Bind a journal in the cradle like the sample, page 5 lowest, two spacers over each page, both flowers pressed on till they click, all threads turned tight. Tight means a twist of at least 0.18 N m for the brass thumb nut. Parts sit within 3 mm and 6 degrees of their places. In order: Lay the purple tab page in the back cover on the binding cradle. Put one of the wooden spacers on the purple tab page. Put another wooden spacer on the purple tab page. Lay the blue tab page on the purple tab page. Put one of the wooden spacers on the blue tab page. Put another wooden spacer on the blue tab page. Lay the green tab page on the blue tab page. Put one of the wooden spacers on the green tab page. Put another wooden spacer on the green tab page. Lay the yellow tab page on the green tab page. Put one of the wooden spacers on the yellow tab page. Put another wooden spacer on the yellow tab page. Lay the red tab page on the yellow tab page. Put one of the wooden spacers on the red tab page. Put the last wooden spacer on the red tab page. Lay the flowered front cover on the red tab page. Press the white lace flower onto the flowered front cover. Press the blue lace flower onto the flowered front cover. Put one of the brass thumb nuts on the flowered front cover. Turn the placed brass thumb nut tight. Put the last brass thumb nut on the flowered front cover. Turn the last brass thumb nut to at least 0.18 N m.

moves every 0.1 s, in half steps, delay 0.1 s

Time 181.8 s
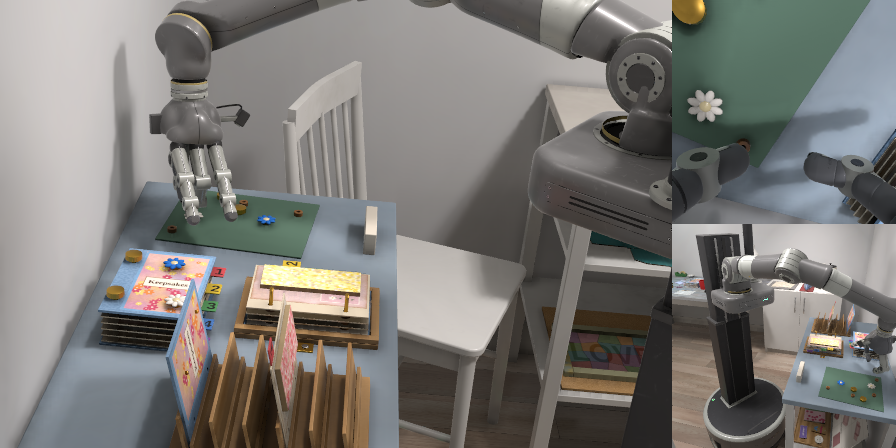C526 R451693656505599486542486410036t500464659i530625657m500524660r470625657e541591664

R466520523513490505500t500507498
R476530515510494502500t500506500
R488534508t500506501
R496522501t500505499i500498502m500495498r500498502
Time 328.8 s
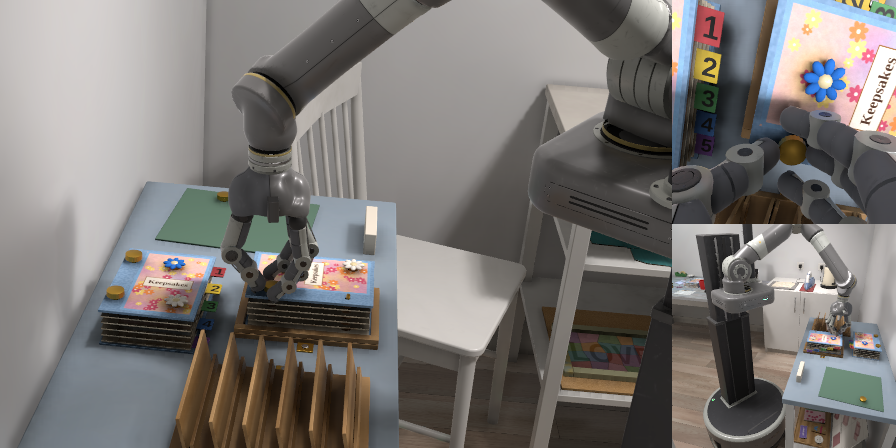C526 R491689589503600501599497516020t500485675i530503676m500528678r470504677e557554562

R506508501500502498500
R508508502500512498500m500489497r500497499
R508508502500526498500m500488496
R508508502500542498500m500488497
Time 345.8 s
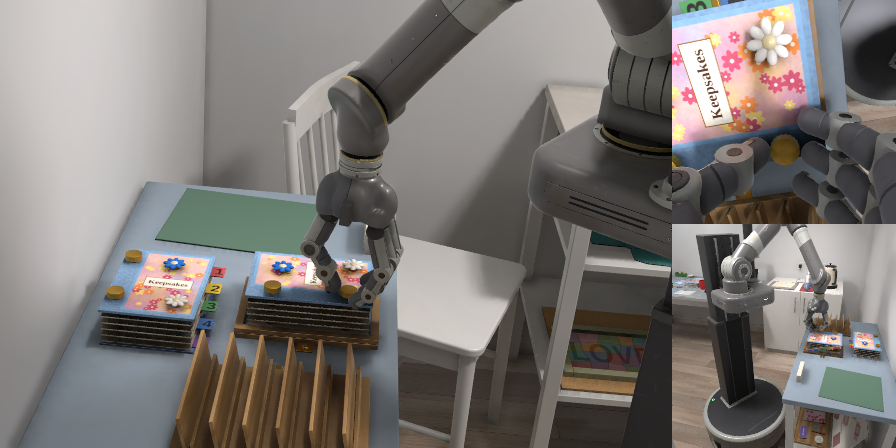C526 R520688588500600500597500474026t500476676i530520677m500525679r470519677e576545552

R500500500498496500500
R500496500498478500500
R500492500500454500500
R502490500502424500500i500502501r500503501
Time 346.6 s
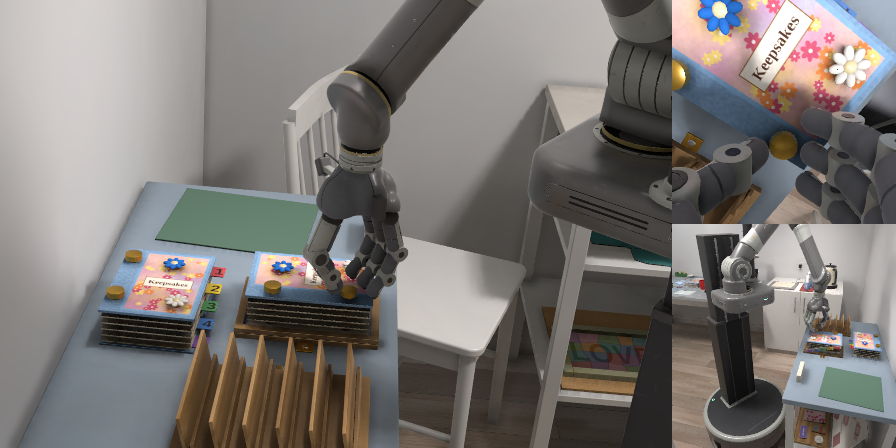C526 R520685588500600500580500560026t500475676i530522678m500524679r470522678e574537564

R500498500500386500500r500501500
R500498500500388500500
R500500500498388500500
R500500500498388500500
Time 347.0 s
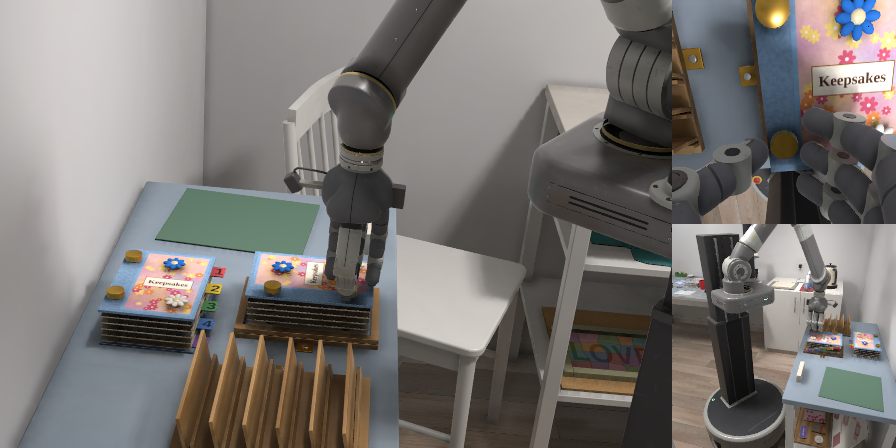C526 R520685588500600500493500600026t500475676i530523678m500524679r470523678e570532579

R500498500500388500500
R502500500500386500500
R502500500500388500500
R500500502500388500500
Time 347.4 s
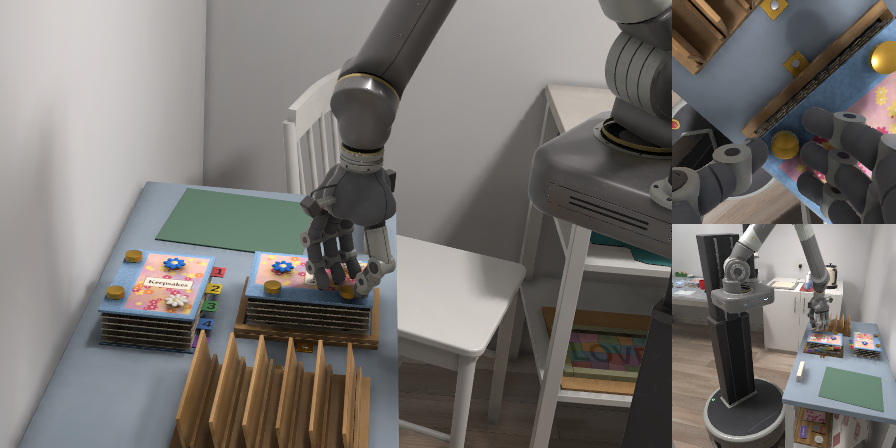C526 R520685588500600500419500558026t500475676i530523678m500524679r470523678e568529589

R500500500500388498500
R500500500500388498500
R500500500498388500500
R500500500498388500500
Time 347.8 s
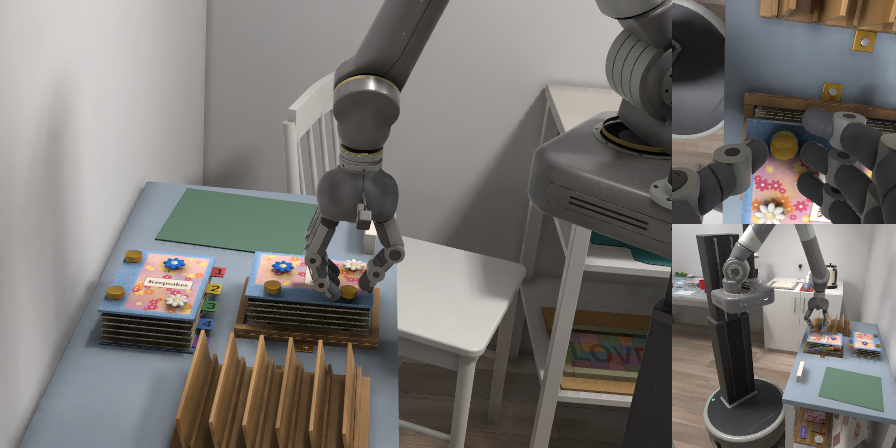C526 R520685588500600500401500485026t500475676i530523678m500524679r470523678e566529595

R500498502500386500500
R500500500500386500500
R502500500500388500500e491502531
R502500502500388500500
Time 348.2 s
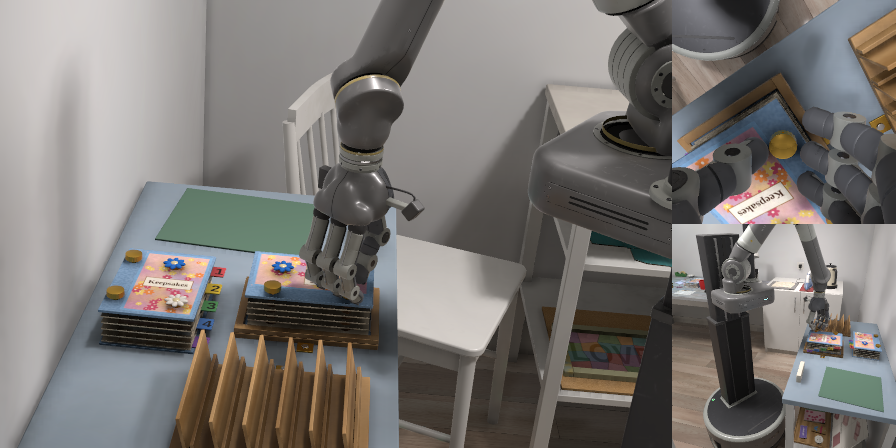C526 R520685588500600500459500409026t500475676i530523678m500524679r470523678e564529606

R500500500500388500500
R500500500500388500500
R500500500500388500500
R500500500500388500500
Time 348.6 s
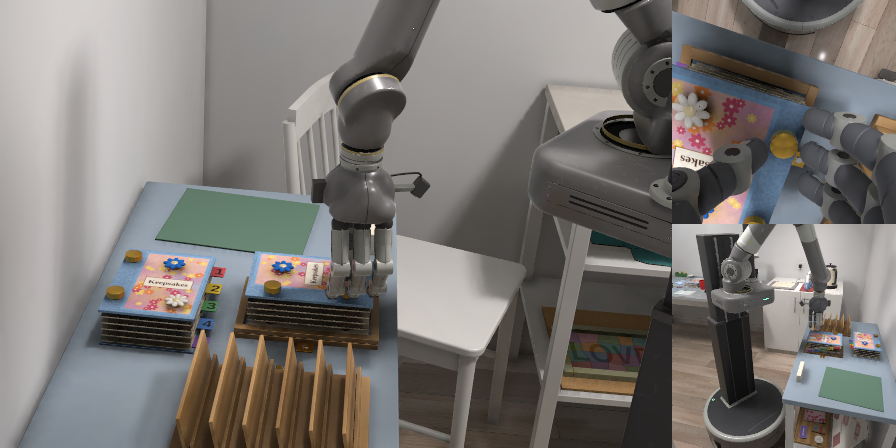C526 R520685588500600500543500410026t500475676i530523678m500524679r470523678e562530615

R500500500500388498500
R500504500500386498500
R500506500500386500500e491514533
R500506500498388500500
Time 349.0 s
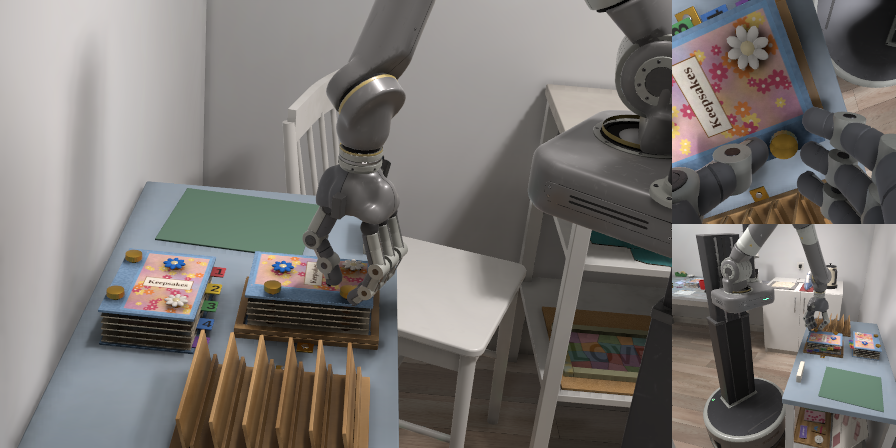C526 R520686588500600500597500476026t500475676i530523678m500524679r470523678e559533623

R502508500498390500500
R500508502500410500500
R500508500500434500500t500503500i500497500m500496499r500497500
R500504498500464500500t500504500i500495500m500494499r500495500
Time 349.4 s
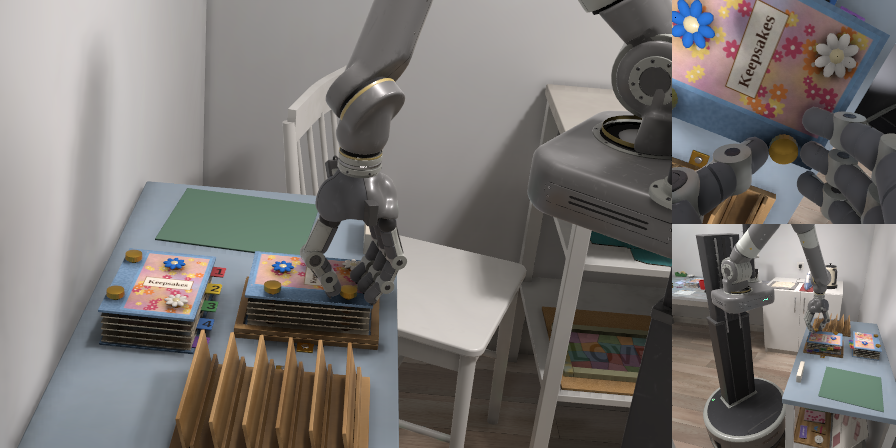C526 R520687588500600500590500545025t500475676i530523678m500523678r470523678e557537630

Rt500504500m500495500
Rt500501500i500501500m500499500r500500499
Rt500503498i500501499m500498499r500500499
R500500500500500500500t500505498i500500499m500497498r500500499
R500500500500502500500
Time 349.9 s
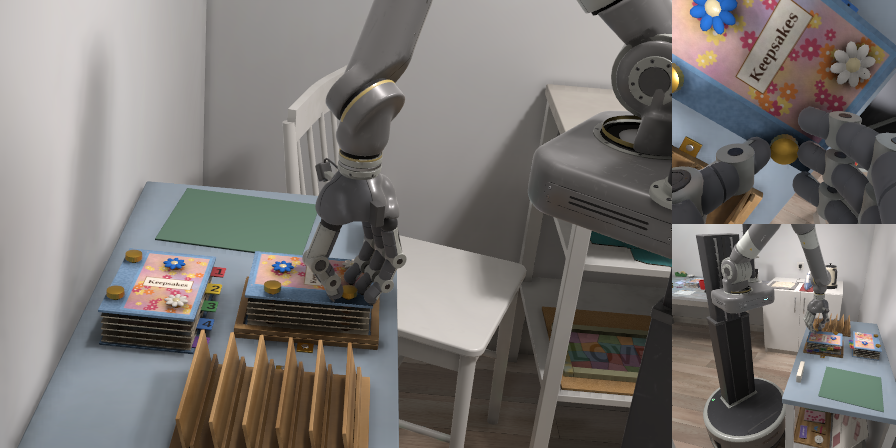C526 R520688588500600500587499549021t500477676i530520677m500522678r470520677e557537630

R500500500500522500500t500506499i500498500m500495499r500498500
R502500500500548500500i500498500
R502500500500576500500
R502500500500596500500t500505498i500498500m500494498r500498500e507484461
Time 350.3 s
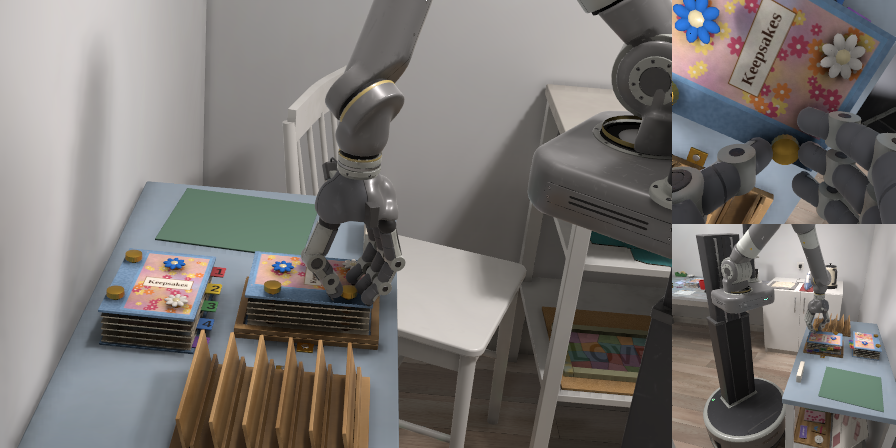C526 R520688588500600500597500524020t500478676i530518677m500522678r470518677e557536627

R502500500500608500500
R502500500500612500500t500506498
R500500500500614500500
R500500500500614500500
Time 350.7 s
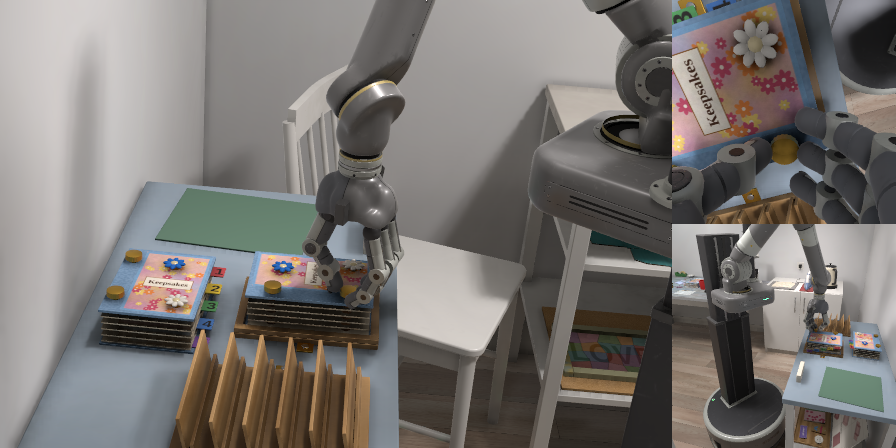C526 R520688588500600500589500454020t500478676i530517677m500521678r470517677e559533620

R500500498500612500500
R500500498500612500500
R500500498500614500500
R500500498500614498500
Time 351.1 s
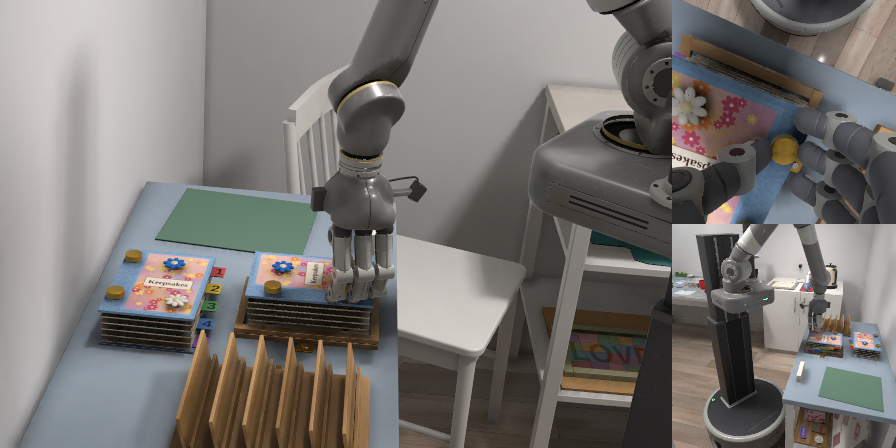C526 R520688588500600500510500400020t500478676i530517677m500521678r470517677e561531610

R500500500500612498500
R500500498500612500500
R500500498502612500500
R500500500500612500500
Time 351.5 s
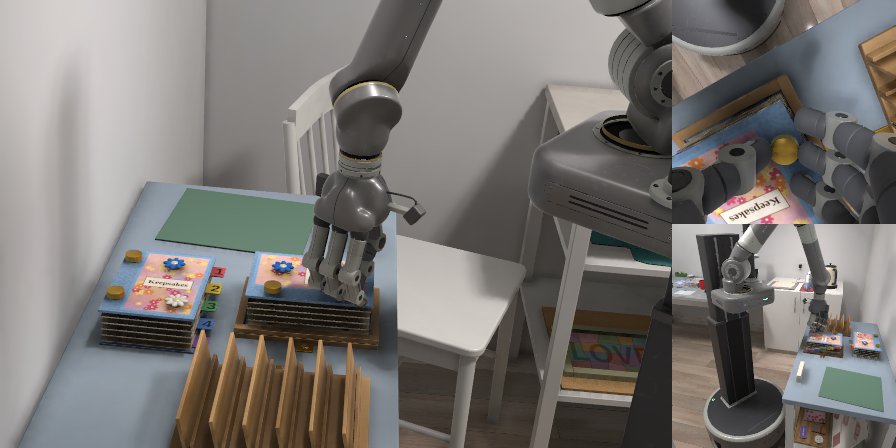C526 R520688588500600500429500429020t500478676i530517677m500522678r470517677e563530601

R498500500500612500500e512500456
R498500500500614500500
R500500498502614500500
R500500500502612500500
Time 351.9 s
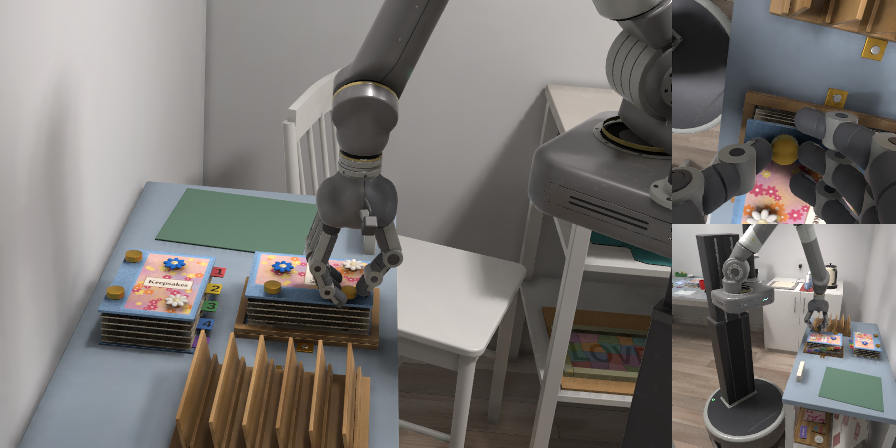C526 R520688588500600500401500510020t500478676i530517677m500522678r470517677e565531592

R500500500500612500500
R500500500500612500500
R500500500500612500500
R500500500502612500500
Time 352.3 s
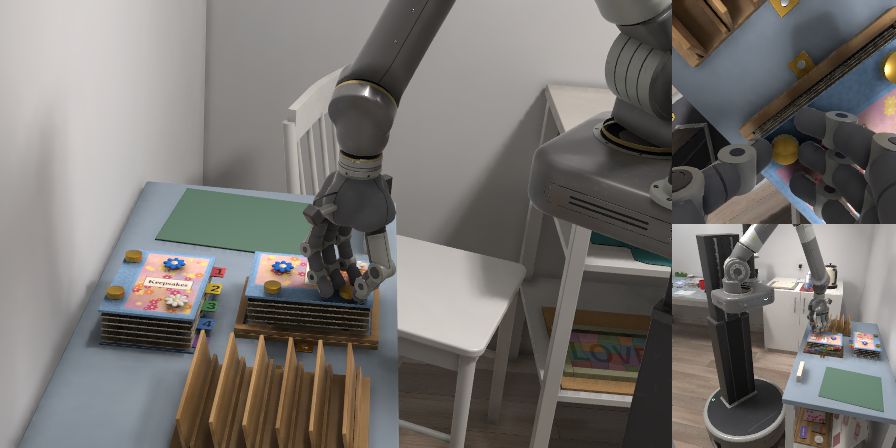C526 R520688588501600500444501583020t500479675i530517677m500522678r470517677e567532583

R500500500502612500500
R500500500500614500500
R500500502500614500500
R500500502502612500500
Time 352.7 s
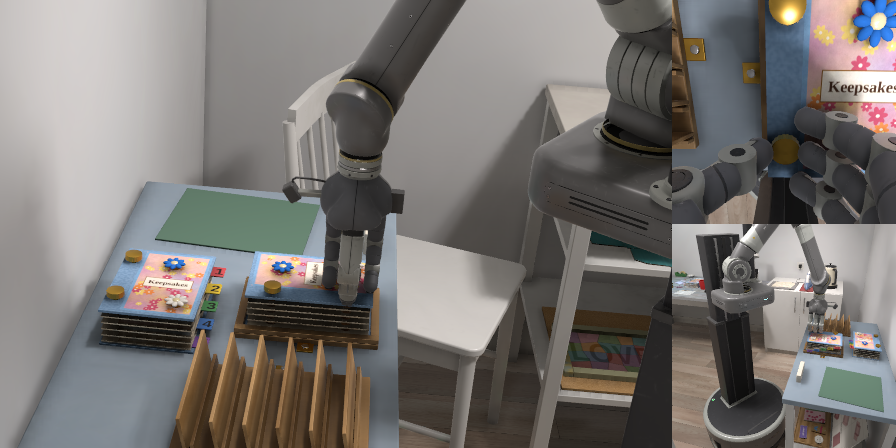C526 R520688588500600499529500596020t500479675i530517677m500522678r470517677e570535572

R502500500502612500500
R502500500500612500500
R502502500500612500500e518532438
R502502500502610500500
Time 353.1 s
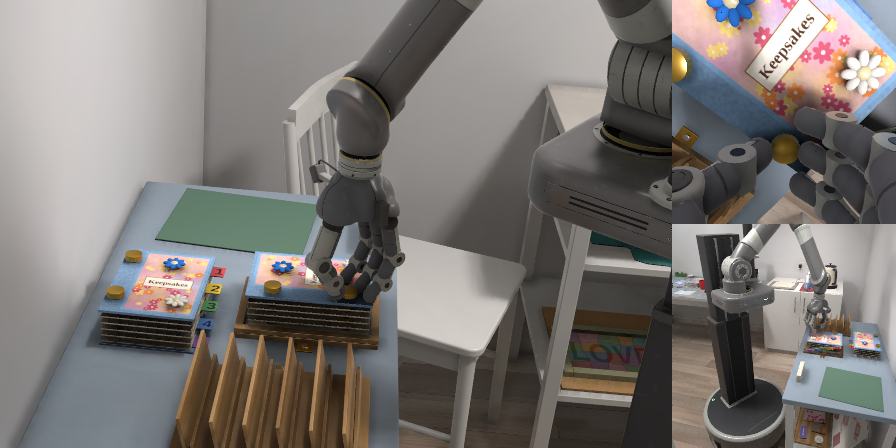C526 R520688588500600499592500539020t500479675i530517677m500522678r470517677e574541560

R502500500502594500500
R502500500500570500500
R502500500498538500500m500493498
R502500500500512500500
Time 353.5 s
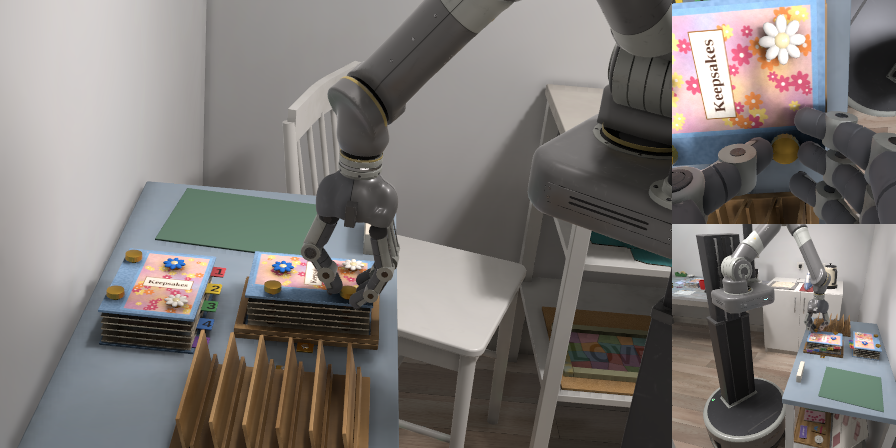C526 R520688588500600500598500480020t500479675i530517677m500522678r470517677e576546552

hold
hold
hold
hold
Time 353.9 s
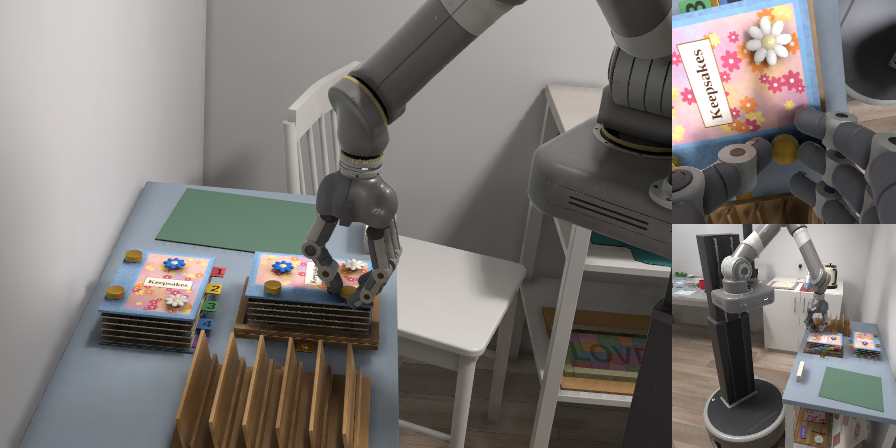C526 R520688588500600500597500474020t500479675i530517677m500522678r470517677e576546551

hold
hold
hold
hold
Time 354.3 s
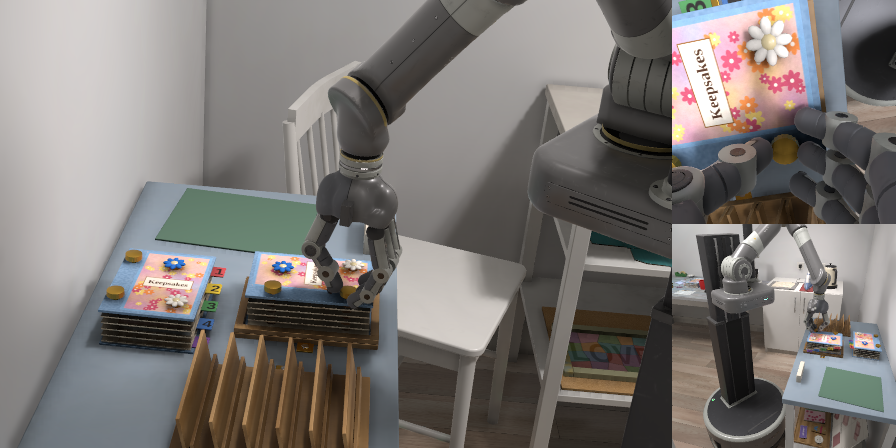C526 R520688588500600500597500474020t500479675i530517677m500522678r470517677e576546551

Rt500504499m500495499
Rt500501500m500498500
Rt500499500i500501500m500501500r500501500
Rt500498500i500503500m500502500r500503500
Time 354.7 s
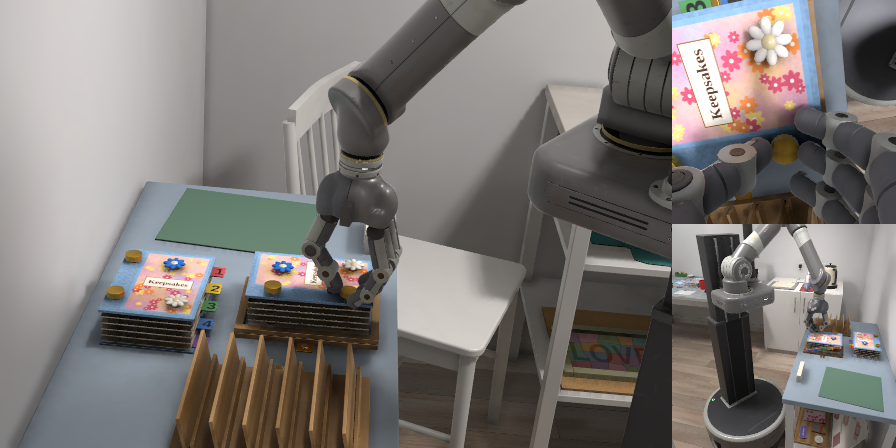C526 R520688588500600500597500474021t500478676i530517677m500522679r470517677e576546551

Rt500497500i500504500m500503500r500504500
Ri500503500r500503500
R500500500m500500499
hold
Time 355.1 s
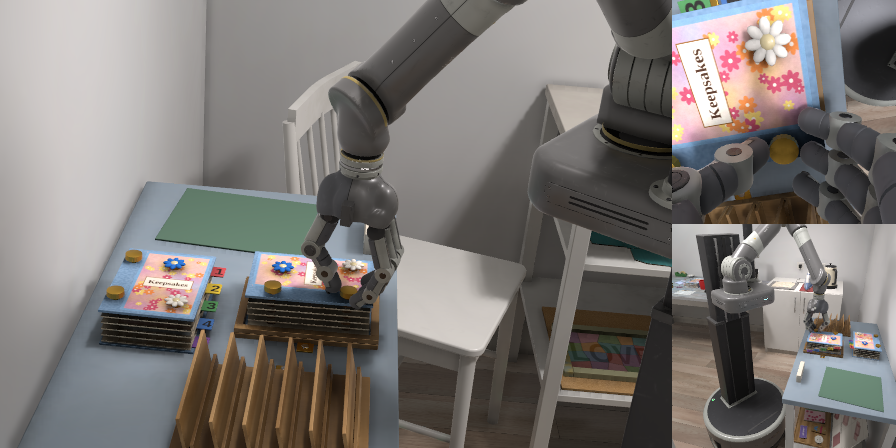C526 R520688588500600500597500474026t500475676i530520677m500525679r470520677e576546551

R498500500500496500500i500502500r500502500
R500496500500476500500
R500492500500450500500i500502501r500503501
R500490500500420500500i500502501m500500501
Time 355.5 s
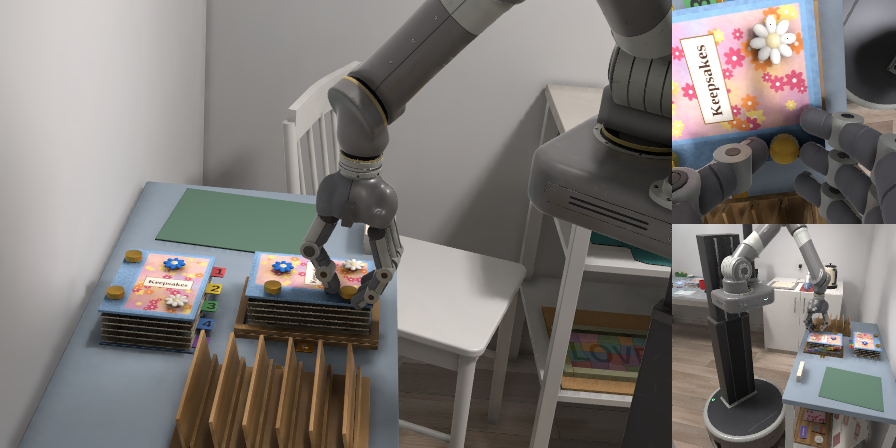C526 R520688588500600500598500482025t500475676i530522677m500523678r470521677e576545553

R500492502500398500500
R500492500500388500500
R500494500500386498500
R500496500500388498500
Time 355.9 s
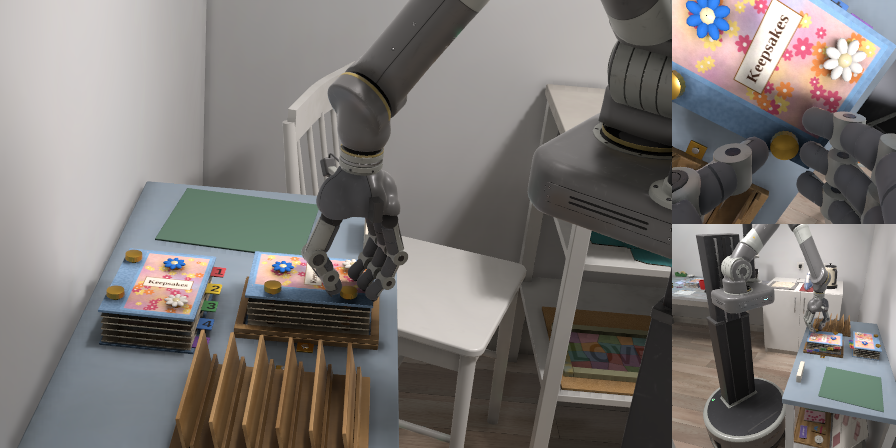C526 R520686588500600500585500553025t500475676i530523678m500524678r470523678e574538563

R500500500498388500500
R502500500498386500500
R502498500500386500500
R500498500500388500500
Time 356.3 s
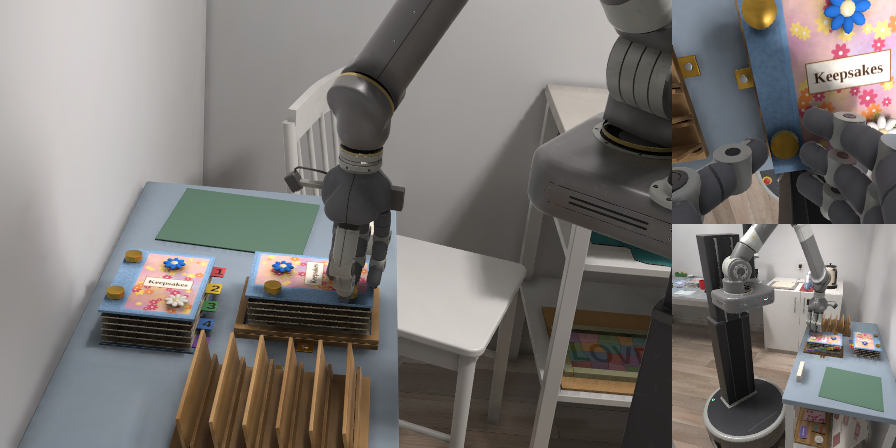C526 R520685588500600500502500600025t500475676i530523678m500523678r470523678e571532578

R500500500500388500500
R500500502498388500500
R500500500498388500500
R500500500500388500500
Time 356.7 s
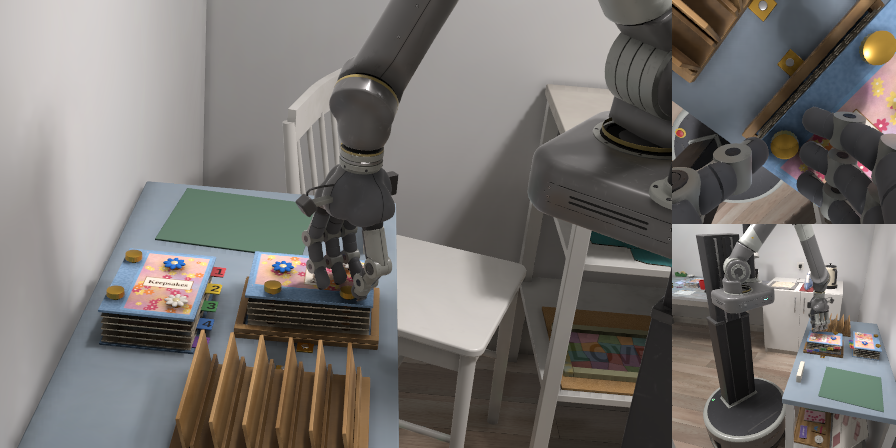C526 R520685588500600500424500565025t500475676i530523678m500523678r470523678e568530588

R502500500500388500500
R500500500500388500500
R500500502500388500500
R500500500500388498500e490500535
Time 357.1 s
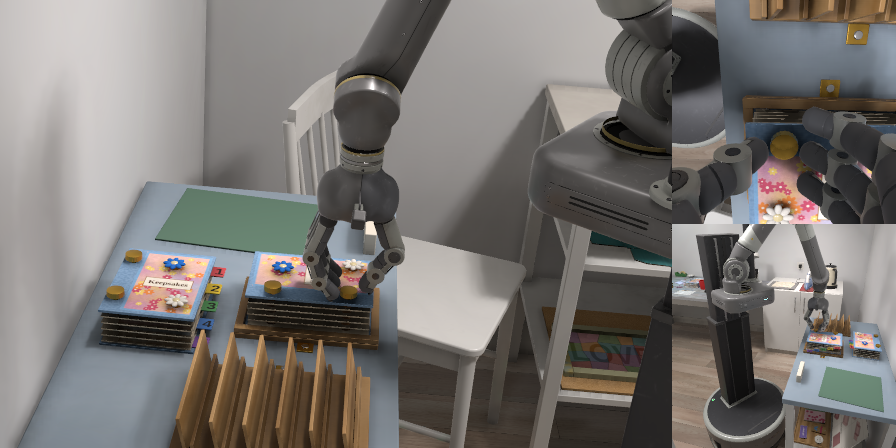C526 R520685588500600500400500494025t500475676i530523678m500523678r470523678e566529595

R500498500500388498500
R500500500498388500500
R500500502498386500500
R502500502500388500500
